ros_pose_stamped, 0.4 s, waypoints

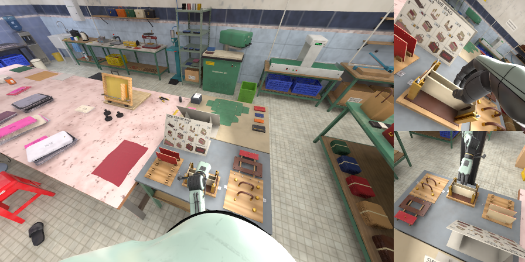R 485 161 161, 13 1 -99, 99 5 13, 14, tips 19 40 149, 31 72 150, 8 73 150, -13 48 79. Base. Head 23 46. Camera 104 32 980, 64 27 -72, 39 -92 0
pose: {position: {x: 0.4850, y: 0.1610, z: 0.1608}, orientation: {x: 0.687, y: 0.724, z: 0.046, w: 0.044}}
gripper: {position: 0.0137}
thumb: {thumb_x: 0.0194, thumb_y: 0.0398, thumb_z: 0.1486}
index: {index_x: 0.0306, index_y: 0.0722, index_z: 0.1502}
middle: {middle_x: 0.0078, middle_y: 0.0730, middle_z: 0.1501}
ring: {ring_x: -0.0133, ring_y: 0.0482, ring_z: 0.0794}
base: {forward: 0.0000, left: 0.0000, turn_left: 0.000}
head: {pan: 0.401, tilt: 0.798}

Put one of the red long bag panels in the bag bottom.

pose: {position: {x: 0.4850, y: 0.1610, z: 0.1648}, orientation: {x: 0.687, y: 0.724, z: 0.045, w: 0.044}}
gripper: {position: 0.0140}
thumb: {thumb_x: 0.0195, thumb_y: 0.0391, thumb_z: 0.1487}
middle: {middle_x: 0.0077, middle_y: 0.0732, middle_z: 0.1494}
ring: {ring_x: -0.0133, ring_y: 0.0481, ring_z: 0.0795}
base: {forward: 0.0006, left: 0.0000, turn_left: 0.000}
head: {pan: 0.392, tilt: 0.798}
